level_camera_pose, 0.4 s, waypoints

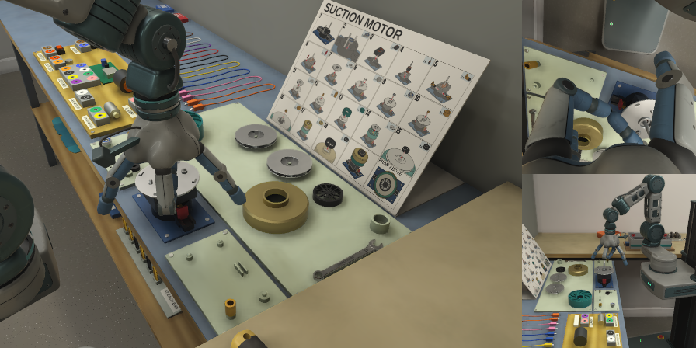R -133 457 563, 1 100 0, -11 0 99, 2, tips 0 -10 128, 102 0 153, 0 11 128, -104 0 153. Base. Camera 1349, 1 58 81, 100 -1 0
R467614391501600500489500599002t500500500i500500500m500500500r500500500 B500500500

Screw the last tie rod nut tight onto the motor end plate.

R460611401501600500436500577000t500504497i495500503m500495495r505500502
